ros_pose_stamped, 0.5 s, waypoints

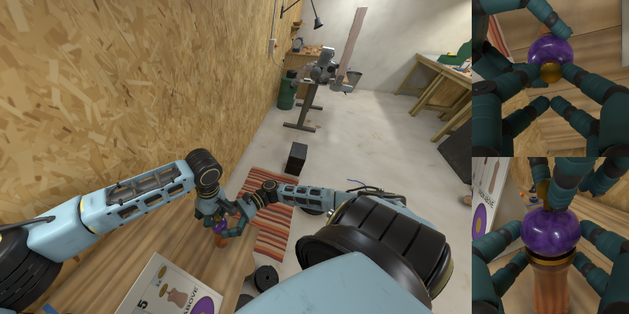R 337 -145 129, 7 99 -14, 100 -7 0, 49, tips 19 -32 131, 19 33 131, -19 29 131, -19 -30 131. L 356 -134 187, 0 -1 -100, -30 96 -1, 16, tips 19 17 131, 19 -16 131, -19 -8 128, -19 8 128. Base. Camera 120 -51 664, 59 -43 -68, -59 -81 0
right_pose: {position: {x: 0.3370, y: -0.1453, z: 0.1293}, orientation: {x: -0.550, y: -0.515, z: -0.481, w: 0.449}}
right_gripper: {position: 0.0488}
right_thumb: {thumb_x: 0.0186, thumb_y: -0.0319, thumb_z: 0.1309}
right_index: {index_x: 0.0186, index_y: 0.0331, index_z: 0.1308}
right_middle: {middle_x: -0.0186, middle_y: 0.0295, middle_z: 0.1305}
right_ring: {ring_x: -0.0186, ring_y: -0.0298, ring_z: 0.1312}
left_pose: {position: {x: 0.3556, y: -0.1342, z: 0.1875}, orientation: {x: 0.149, y: -0.989, z: 0.003, w: 0.002}}
left_gripper: {position: 0.0161}
left_thumb: {thumb_x: 0.0188, thumb_y: 0.0166, thumb_z: 0.1309}
left_index: {index_x: 0.0186, index_y: -0.0157, index_z: 0.1309}
left_middle: {middle_x: -0.0186, middle_y: -0.0080, middle_z: 0.1280}
left_ring: {ring_x: -0.0186, ring_y: 0.0078, ring_z: 0.1281}
base: {forward: 0.0000, left: 0.0000, turn_left: 0.000}

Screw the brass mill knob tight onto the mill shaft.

right_pose: {position: {x: 0.3372, y: -0.1455, z: 0.1294}, orientation: {x: -0.550, y: -0.515, z: -0.481, w: 0.449}}
right_gripper: {position: 0.0342}
right_thumb: {thumb_x: 0.0186, thumb_y: -0.0248, thumb_z: 0.1299}
right_index: {index_x: 0.0186, index_y: 0.0211, index_z: 0.1289}
right_middle: {middle_x: -0.0186, middle_y: 0.0217, middle_z: 0.1288}
right_ring: {ring_x: -0.0186, ring_y: -0.0202, ring_z: 0.1293}
left_pose: {position: {x: 0.3479, y: -0.1556, z: 0.1870}, orientation: {x: -0.488, y: -0.873, z: 0.005, w: 0.001}}
left_gripper: {position: 0.0015}
left_thumb: {thumb_x: 0.0188, thumb_y: 0.0130, thumb_z: 0.1299}
left_index: {index_x: 0.0186, index_y: -0.0082, index_z: 0.1289}
left_middle: {middle_x: -0.0186, middle_y: -0.0107, middle_z: 0.1289}
left_ring: {ring_x: -0.0186, ring_y: 0.0104, ring_z: 0.1292}
base: {forward: 0.0001, left: 0.0000, turn_left: 0.000}
